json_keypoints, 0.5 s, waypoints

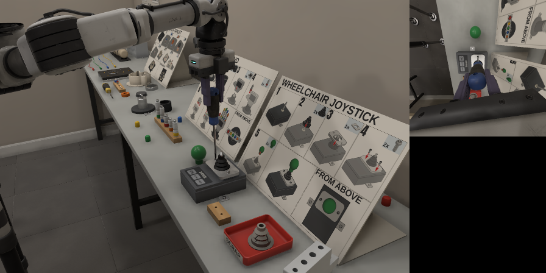R 666 -288 238, 0 1 -100, 100 5 0, 31. Base. Camera 172 -988 541, 50 75 -43, 82 -57 -4
{"arm": {"points": [666.0, -288.8, 358.4, 640.8, -289.2, 238.3, 691.7, -286.8, 238.4]}, "base": [0.0, 0.0, 0.000]}

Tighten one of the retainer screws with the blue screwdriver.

{"arm": {"points": [665.9, -290.1, 358.3, 656.3, -308.7, 238.3, 674.5, -270.3, 238.4]}}
